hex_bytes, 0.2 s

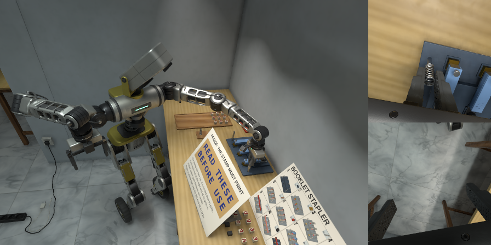R -342 681 601, 0 100 0, 79 0 61, 110. L 394 915 815, 0 100 0, -18 0 98, 15. Base. Camera 1009, 2 63 78, 100 -4 0

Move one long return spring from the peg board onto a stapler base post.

8008008008008008000007FF8048E9800800800E9D800800800
